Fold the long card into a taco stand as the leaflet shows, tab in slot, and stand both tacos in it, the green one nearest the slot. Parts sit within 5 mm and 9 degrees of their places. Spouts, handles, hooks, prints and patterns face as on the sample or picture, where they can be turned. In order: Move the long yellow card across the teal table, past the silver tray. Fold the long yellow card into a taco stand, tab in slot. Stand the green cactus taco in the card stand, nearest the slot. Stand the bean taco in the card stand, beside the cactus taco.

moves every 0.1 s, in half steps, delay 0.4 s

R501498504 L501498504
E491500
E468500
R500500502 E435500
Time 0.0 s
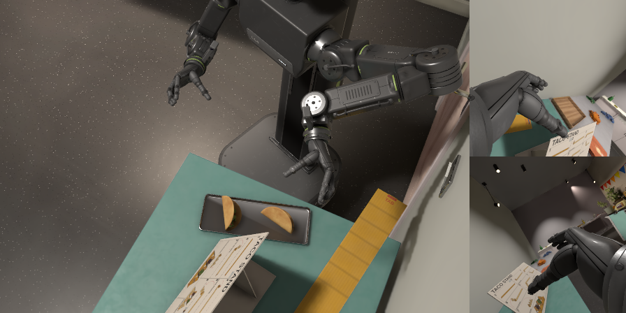C559 R473819486534505406414461467081t513490603i518589604m503590605r489590602l476588586e473877591 L542795407437525426424500565081t513510603i518411604m503411605r489410602l476412586e620763467

E400500
E374500
E359500
E359500
E373500
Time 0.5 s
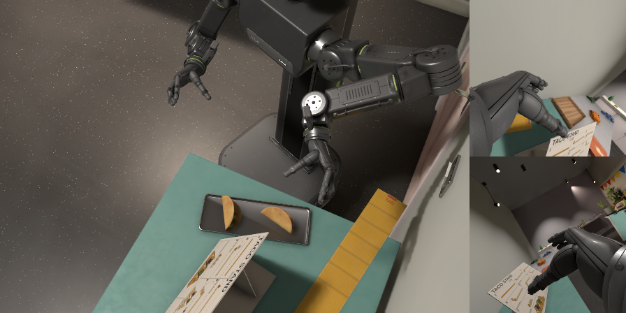C559 R473819486534505406414461467081t513490603i518589604m503590605r489590602l476588586e473877591 L542795407438525426424500564081t513510603i518411604m503411605r489410602l476412586e620763467

L500498503 E401500
E438500
hold
hold
hold
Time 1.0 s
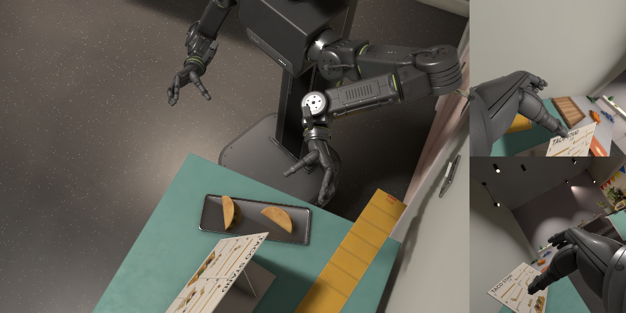C559 R473819486534505406414461467081t513490603i518589604m503590605r489590602l476588586e473878590 L542795407438525426424500564081t513510603i518411604m503411605r489410602l476412586e620763467

hold
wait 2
E501500
E515499
E542498
E577497
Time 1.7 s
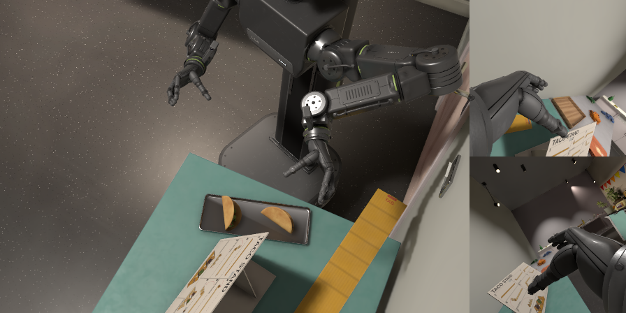C559 R473819486534505406414461467081t513490603i518589604m503590605r489590602l476588586e473878590 L542795407438525426424500564081t513510603i518411604m503411605r489410602l476412586e620763467

E609496
E630495
E636494
E625495
E600496
E563497
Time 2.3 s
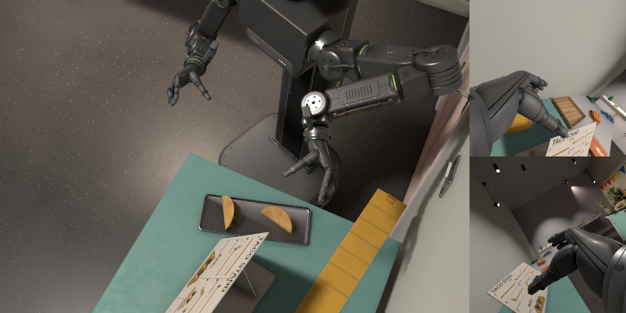C559 R473819486534505406414461467081t513490603i518589604m503590605r489590602l476588586e473878590 L542795407438525426424500564081t513510603i518411604m503411605r489410602l476412586e620763467

hold
hold
hold
hold
hold
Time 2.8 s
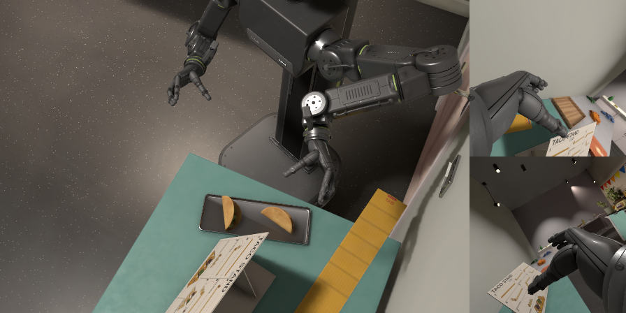C559 R473819486534505406414461467081t513490603i518589604m503590605r489590602l476588586e473878590 L542795407438525426424500564081t513510603i518411604m503411605r489410602l476412586e620763467

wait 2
B501497504
B502492512
B504485523
B506478533
B508472542
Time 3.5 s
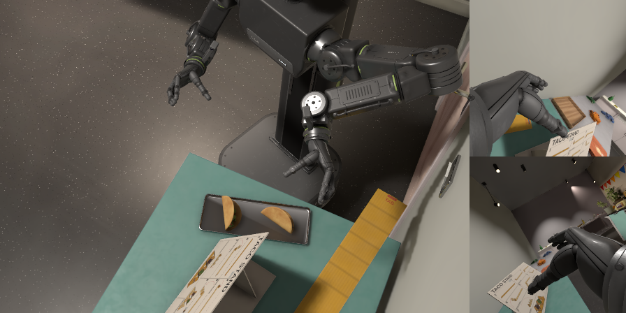C559 R473819486534505406414461467081t513490603i518589604m503590605r489590602l476588586e473878590 L542795407438525426424500564081t513510603i518411604m503411605r489410602l476412586e620763467

B510467550
B512462558
B514457566
B515453572
B516450576
